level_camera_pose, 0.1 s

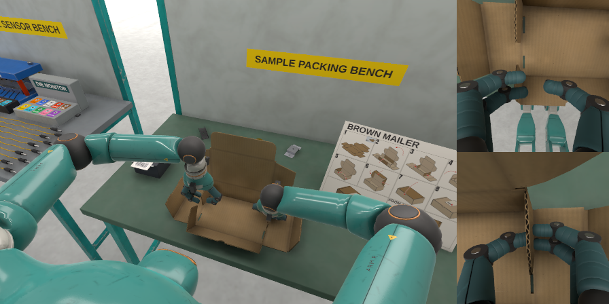R 136 732 522, 10 89 44, 96 3 -29, 0, tips 0 -9 128, 12 6 129, -12 6 131. L -91 643 508, 3 99 10, 95 0 -32, 20, tips 0 22 130, 12 -17 131, -12 -13 130. Base. Camera 752, -1 65 76, 100 1 0
R534683380510589544596503471000t500500500i500500500m500500500 L477661377503599510595500468020t500500500i500500500m500500500 B500500500

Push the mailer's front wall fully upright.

R534685380510590542596503471000t500516489i500485492m500486490 L476661377504599510595499468012t500495500i500505500m500505500
